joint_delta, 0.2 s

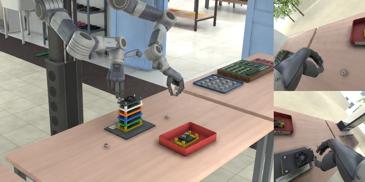R joints 7 69 -110 103 46 -109 149, 368 -52 982, 1 0 -100, 68 -74 0, 24, tips 14 27 124, 24 66 125, 6 65 125, -10 40 61, -22 40 55. L joints 59 63 -122 102 17 -80 113, 435 268 918, 0 0 -100, -72 -69 0, 9, tips 15 -35 124, 24 -58 125, 6 -60 125, -10 -43 56, -22 -42 51. Torso joints 733. Base. Camera 1613 -1261 1686, -64 68 -37, 72 69 1

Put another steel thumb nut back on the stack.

R565562447579464575407501t500500500i500500500m500500500r500500504l500500502 L467488522517506452511491t502487496i499505498m500507497r500500500l500500500 T501 B500500500
